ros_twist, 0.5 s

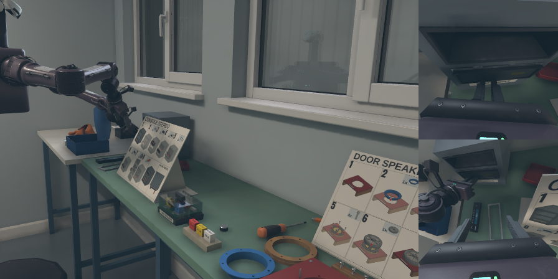R 499 -253 231, 43 28 -86, 8 -96 -27, 80. L 687 -140 110, 72 -25 -65, -32 -95 0, 12. Base. Camera -319 -1775 498, 66 73 -20, 74 -67 2

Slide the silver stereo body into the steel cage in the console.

right_twist: {linear: {x: -0.001, y: 0.000, z: 0.000}, angular: {x: 0.00, y: 0.00, z: 0.00}}
right_gripper: {position: 0.080}
left_twist: {linear: {x: 0.014, y: -0.002, z: -0.001}, angular: {x: 0.00, y: 0.00, z: 0.00}}
left_gripper: {position: 0.012}
cmd_vel: {linear: {x: 0.000, y: 0.000}, angular: {z: 0.000}}
